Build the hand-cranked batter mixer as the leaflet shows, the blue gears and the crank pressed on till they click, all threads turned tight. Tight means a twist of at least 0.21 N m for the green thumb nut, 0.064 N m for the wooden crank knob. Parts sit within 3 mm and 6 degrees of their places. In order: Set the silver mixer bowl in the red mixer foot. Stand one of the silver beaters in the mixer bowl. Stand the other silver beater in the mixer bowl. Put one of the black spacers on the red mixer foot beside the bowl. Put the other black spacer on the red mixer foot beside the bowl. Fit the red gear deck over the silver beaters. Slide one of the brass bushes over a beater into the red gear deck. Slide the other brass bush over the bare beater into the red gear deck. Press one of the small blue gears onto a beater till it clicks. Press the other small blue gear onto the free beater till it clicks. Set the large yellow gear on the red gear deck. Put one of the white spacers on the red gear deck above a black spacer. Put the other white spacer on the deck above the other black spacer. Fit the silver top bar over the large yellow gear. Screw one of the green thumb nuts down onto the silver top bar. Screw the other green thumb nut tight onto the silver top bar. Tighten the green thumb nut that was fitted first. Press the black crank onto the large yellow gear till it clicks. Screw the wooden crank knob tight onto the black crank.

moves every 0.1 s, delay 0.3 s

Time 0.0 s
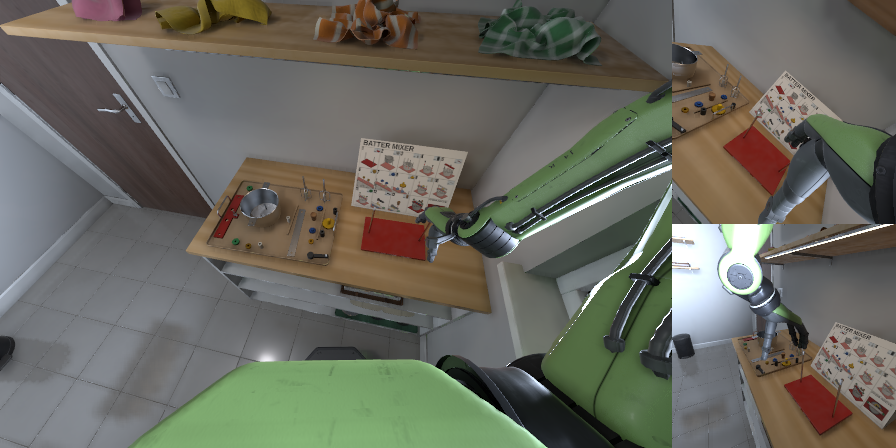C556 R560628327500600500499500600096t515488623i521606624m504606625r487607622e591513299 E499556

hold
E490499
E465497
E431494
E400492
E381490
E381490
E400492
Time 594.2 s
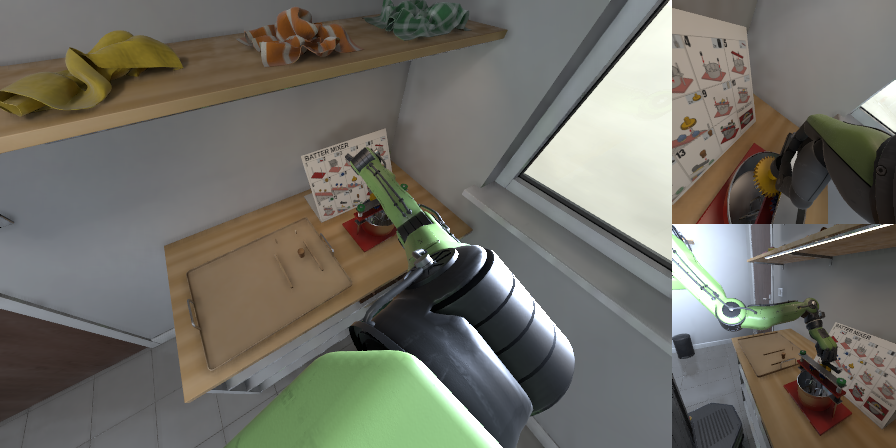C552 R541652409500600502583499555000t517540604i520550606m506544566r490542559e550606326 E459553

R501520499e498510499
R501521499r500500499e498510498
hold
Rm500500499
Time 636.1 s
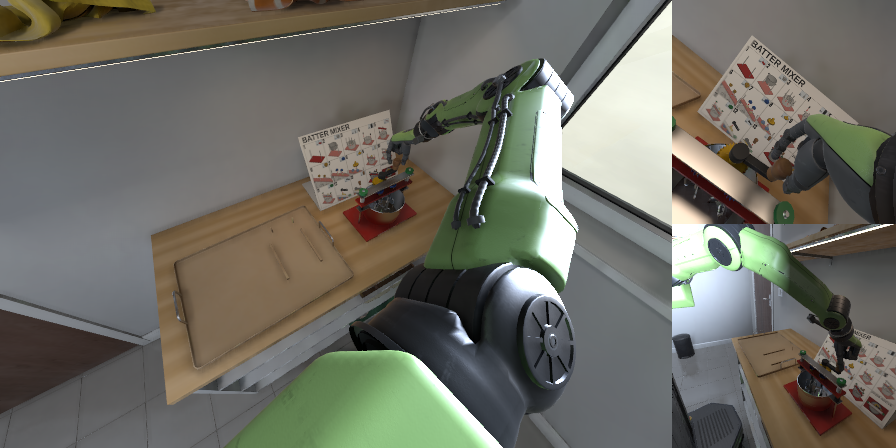C552 R555624418502600499442502581005t498532625i531560625m507545570r490541562e569539338 E459553

Rt513508498
Rt513510497i494490495
Ri493489495
Rt513513496i493489495
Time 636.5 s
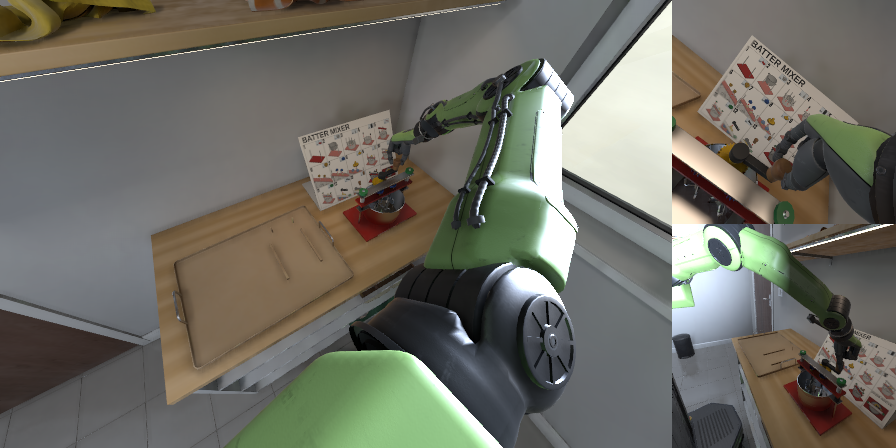C552 R555624418502600499442502581004t502533625i527559625m507545570r490541562e569539338 E459553

Rt512515495i495488495
Rt511516495i496487495
hold
Rt502499500i498502500
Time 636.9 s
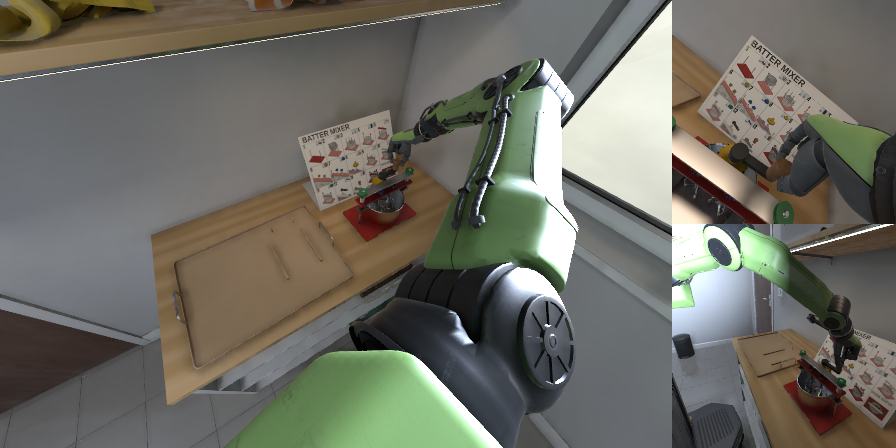C552 R555624418502600499442502581010t508528625i521562625m507545570r490541562e569539338 E459553

Rt500496499i500505500
Rt499496499i501505500
Rt495498500i505503500
Rt489501500i511499500
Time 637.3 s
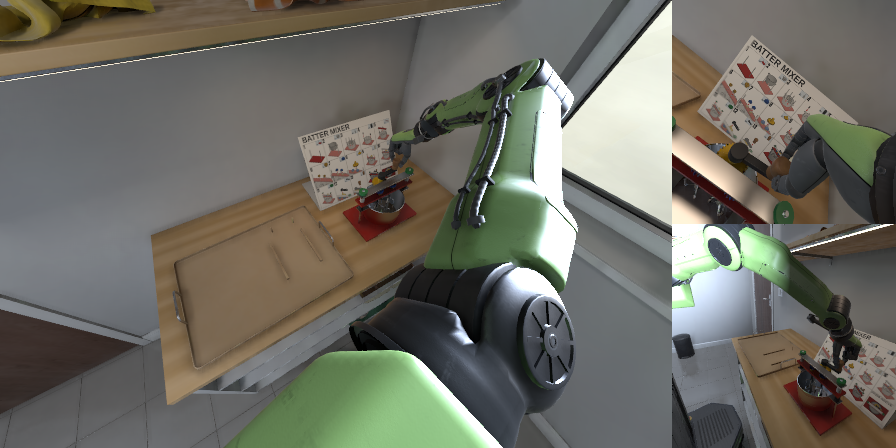C552 R555624418502600499442502581012t515527625i515564625m507545570r490541562e569539338 E459553

Rt485506500i514494500
Rt487508500i512492500
Rt496510500i504491499
Rt506513499i496488497
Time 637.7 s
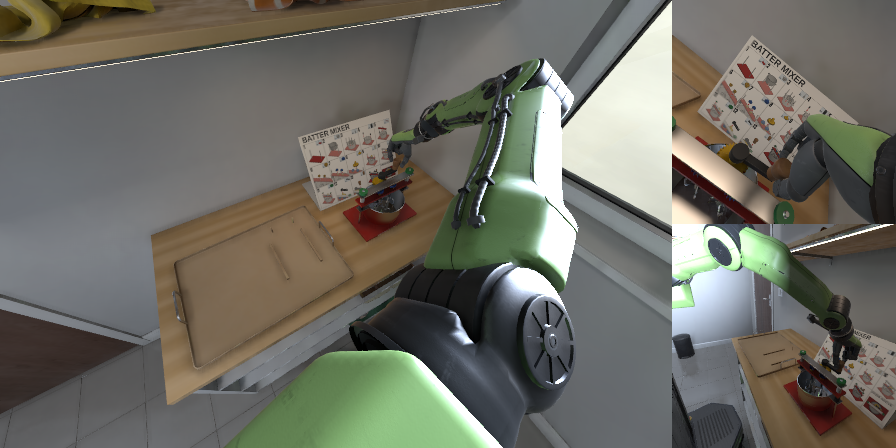C552 R555624418502600499442502581018t509524624i521569625m507545570r490541562e569539338 E459553

Rt512515498i492485496
Rt513509499i493489496
hold
Rt513508499i494489496
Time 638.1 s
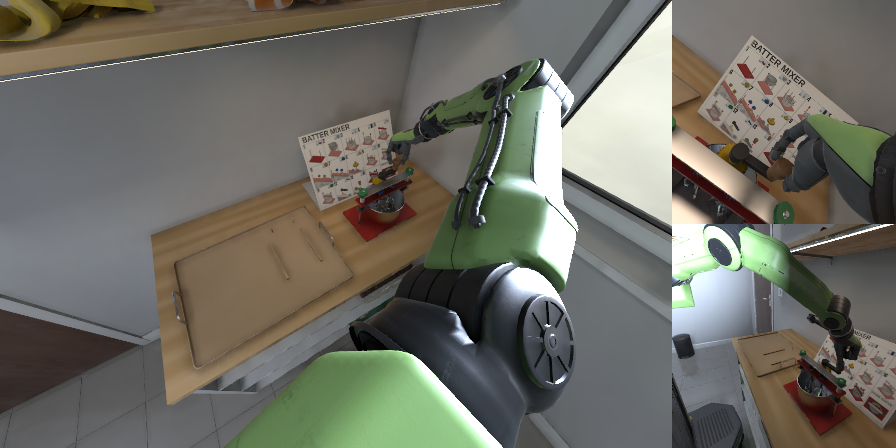C552 R555624418502600499442502581002t500534624i530559624m507545570r490541562e569539338 E459553

Rt513510498i494489496
Rt513511497i493489495
Rt514512496i493488495
Ri493488494
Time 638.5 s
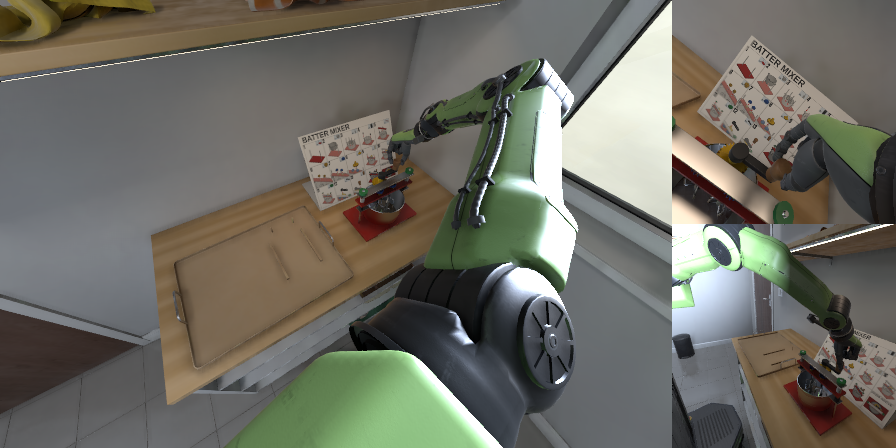C552 R555624418502600499442502581004t502533625i528559625m507545570r490541562e569539338 E459553

Rt513515495i495487495
Ri497486495
Rt504500499i497501500
Rt501497499i498504500
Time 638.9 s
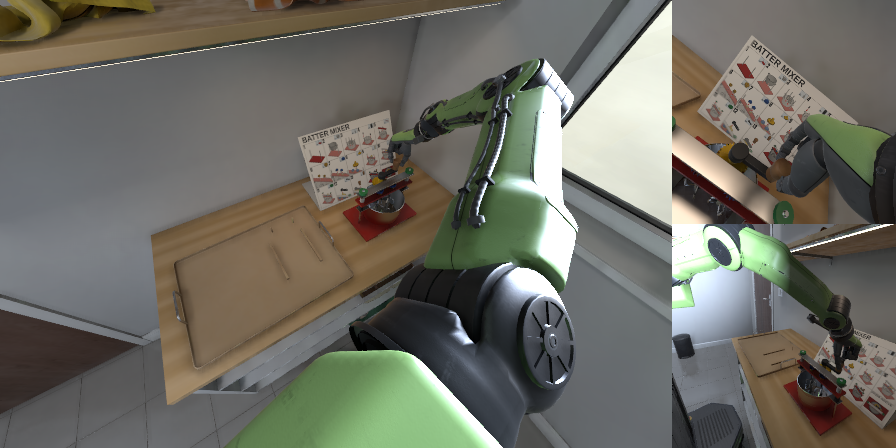C552 R555624418502600499442502581011t508528625i521563625m507545570r490541562e569539338 E459553

Rt500496500i500505500
Rt497497500i503504500
Rt491500500i509500500
Rt486505500i514496500
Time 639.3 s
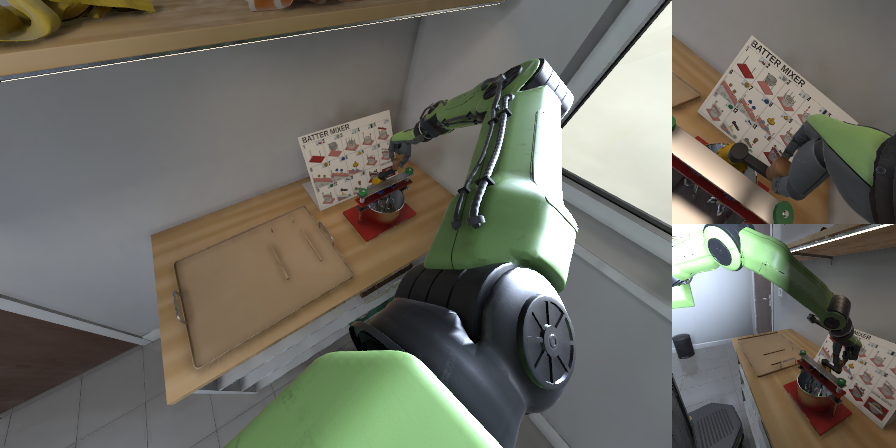C552 R555624418502600499442502581014t514526624i515566625m507545570r490541562e569539338 E459553

Rt486508500i514492500
Rt492509500i507492499
Rt502511499i499489498
Rt510514498i493486496
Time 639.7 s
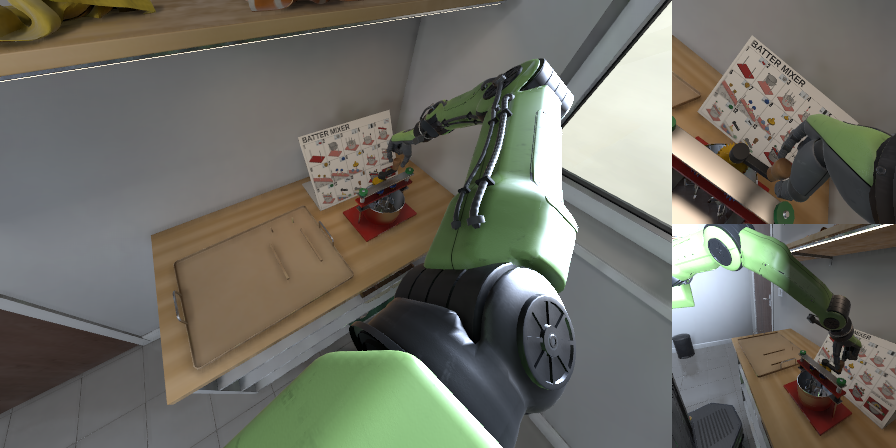C552 R555624418502600499442502581016t506525624i524568625m507545570r490541562e569539338 E459553

Rt512514498i492486496
Rt513508499i493489496
Ri493489496
Rt513509498i493489495
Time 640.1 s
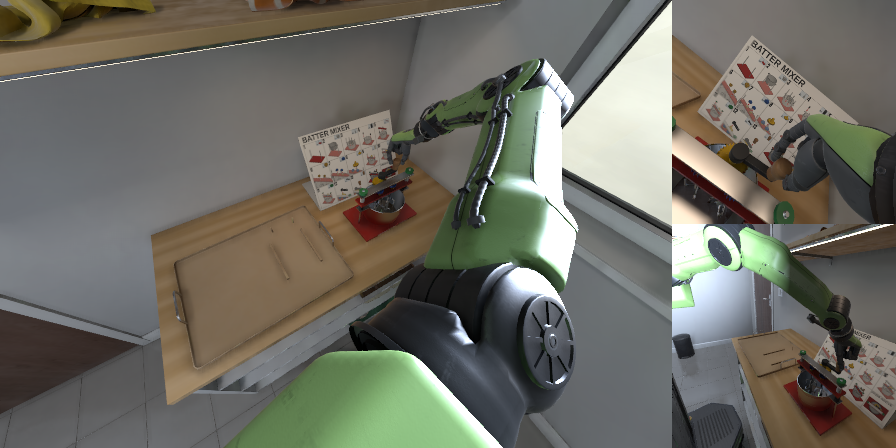C552 R555624418502600499442502581002t500535624i530558625m507545570r490541562e569539338 E459553

Rt513511497i493489495
Rt513513496i493489494
Rt513514496i494488495
Rt513515495i495487495
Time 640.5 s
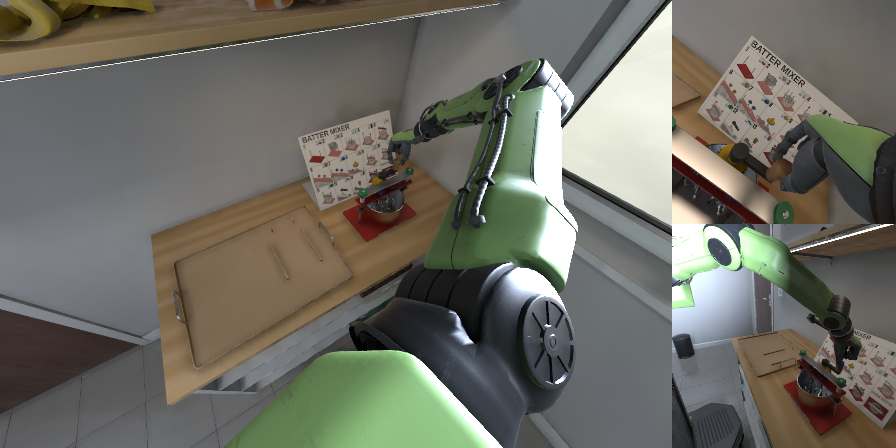C552 R555624418502600499442502581006t503531624i527560625m507545570r490541562e569539338 E459553

Rt511516495i497486495
hold
Rt502499500i498503500
Rt500496500i499506500
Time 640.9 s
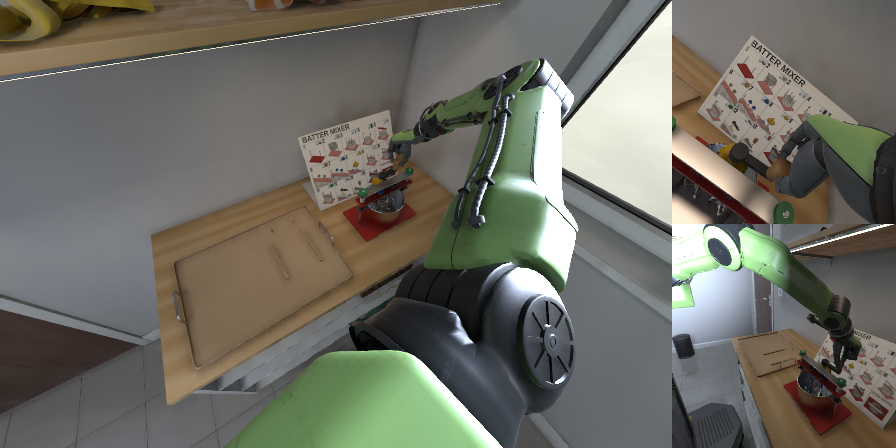C552 R555624418502600499442502581011t510528625i519563625m507545570r490541562e569539338 E459553

Rt498496500i500505500
Rt493498500i506502500
Rt487503500i512497500
Rt485507500i514493500
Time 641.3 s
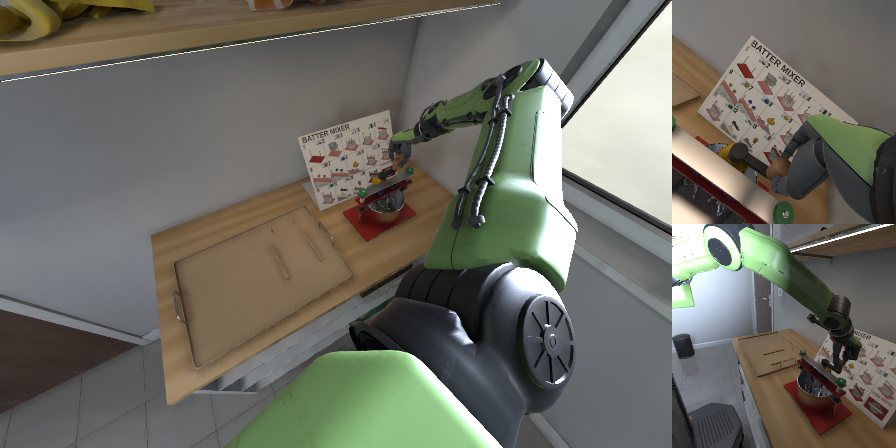C552 R555624418502600499442502581015t515526624i516567625m507545570r490541562e569539338 E459553

Rt489509500i510492500
Rt498510499i502491499
Rt507513499i495488497
Rt512514498i492485496
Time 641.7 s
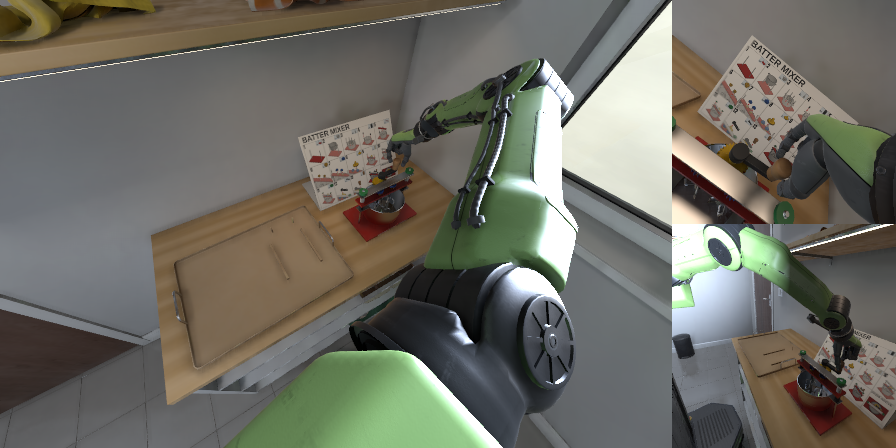C552 R555624418502600499442502581014t502526625i527566625m507545570r490541562e569539338 E459553

Rt513508499i494489496
Ri494490496
Rt513508498
Rt512510497i493490495
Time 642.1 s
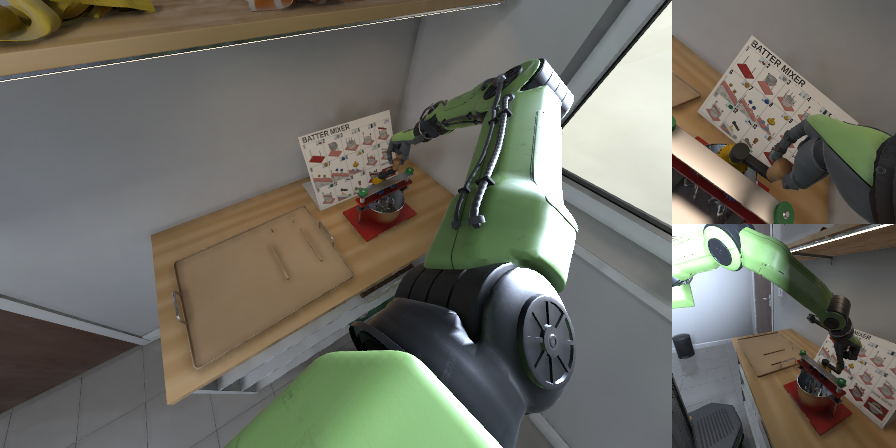C552 R555624418502600499442502581001t501536624i529558625m507545570r490541562e569539338 E459553

Rt513511496
Rt513513496i494488495
Rt512514495i494487495
Rt511516495
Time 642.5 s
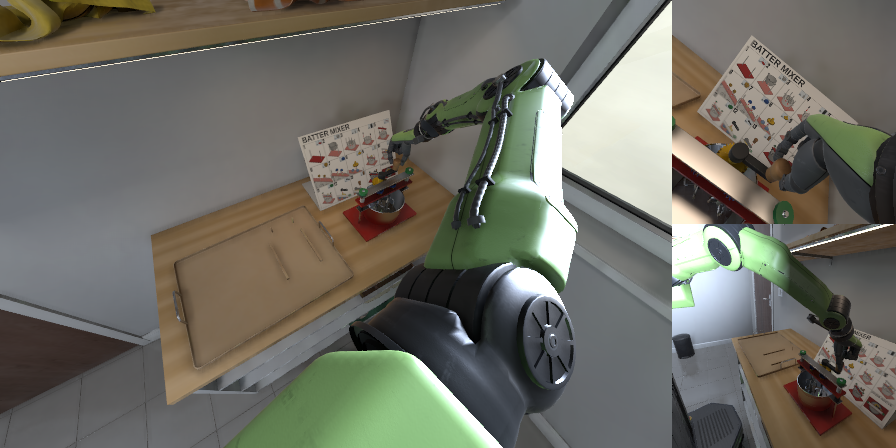C552 R555624418502600499442502581006t505531625i526561625m507545570r490541562e569539338 E459553

Rt510517495
Rt503500500i498502500
Rt501497500i499505500
Rt500496500i500505500
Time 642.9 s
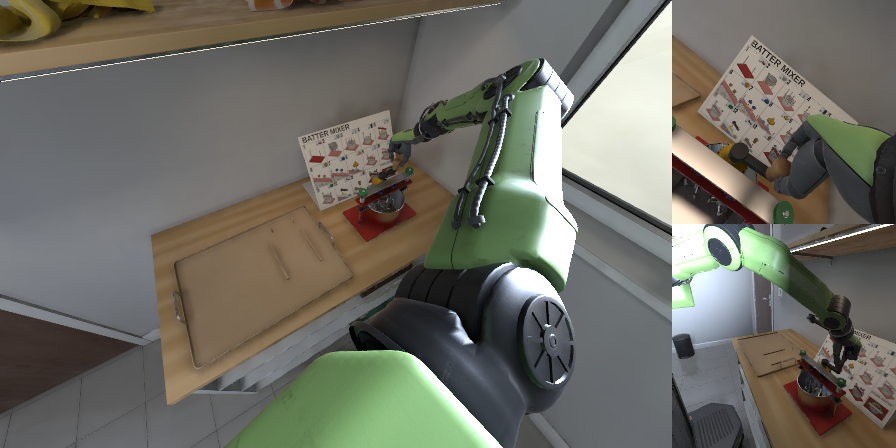C552 R555624418502600499442502581012t512527624i517563625m507545570r490541562e569539338 E459553

Rt496497500i504503500
Rt490501500i510499500
Rt485505500i514495500
Rt486508500i512492500
